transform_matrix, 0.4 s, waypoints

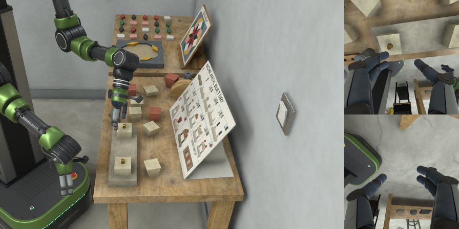R 517 -175 734, 0 -10 -99, 84 -54 6, 65, tips 0 -42 145, 12 40 146, -12 40 146. L 547 88 891, -5 -5 -100, 46 -89 2, 54, tips 0 36 145, 12 -35 147, -12 -35 147. Base. Camera 1279 -694 1772, -42 66 -62, 82 57 7
right matrix: 0.539 0.842 0.000 0.517 0.838 -0.536 -0.104 -0.175 -0.087 0.056 -0.995 0.734; gripper: 0.065; thumb: 0.000 -0.042 0.145; index: 0.012 0.040 0.146; middle: -0.012 0.040 0.146
left matrix: 0.889 0.456 -0.049 0.547 0.454 -0.890 -0.045 0.088 -0.064 0.018 -0.998 0.891; gripper: 0.054; thumb: 0.000 0.036 0.145; index: 0.012 -0.035 0.147; middle: -0.012 -0.035 0.147
base: 0.000 0.000 0.000

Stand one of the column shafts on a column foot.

right matrix: 0.539 0.842 0.000 0.517 0.838 -0.536 -0.104 -0.175 -0.088 0.056 -0.995 0.735; index: 0.012 0.041 0.146; middle: -0.012 0.041 0.146
left matrix: 0.829 0.559 -0.004 0.447 0.559 -0.829 -0.003 0.178 -0.005 0.001 -1.000 0.873; gripper: 0.055; thumb: 0.000 0.037 0.145; middle: -0.012 -0.036 0.147
